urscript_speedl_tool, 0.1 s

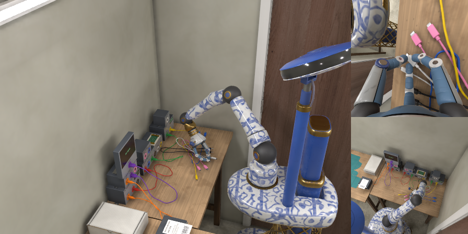R 122 1317 1620, 44 75 -49, -52 66 55, 13, tips 0 -13 146, 13 7 147, -14 8 147. Base. Camera 2189, -2 54 84, 100 4 0

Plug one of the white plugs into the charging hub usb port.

speedl(in_tool([0.000, 0.000, 0.000, 0.00, 0.00, 0.00]), a=5)
rq_move(254)
set_thumb([0.000, 0.000, 0.000])
set_index([0.000, 0.000, 0.000])
set_middle([0.011, -0.009, -0.005])
set_base([0.000, 0.000, 0.00])
